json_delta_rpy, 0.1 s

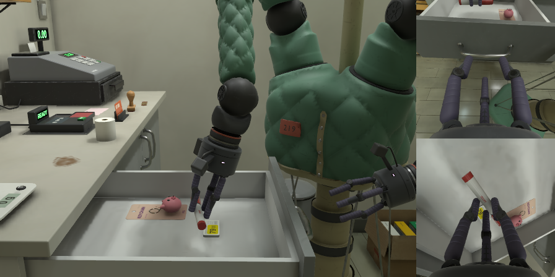R 552 7 92, 25 -18 -95, 78 -55 31, 25. L 308 187 80, 66 -66 -37, -48 -74 47, 56. Camera 1073 583 466, -66 -70 -28, -73 69 -1

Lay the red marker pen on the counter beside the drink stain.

{"right": {"position": {"x": 6.4, "y": -10.6, "z": 7.2}, "grip": 0.00}}
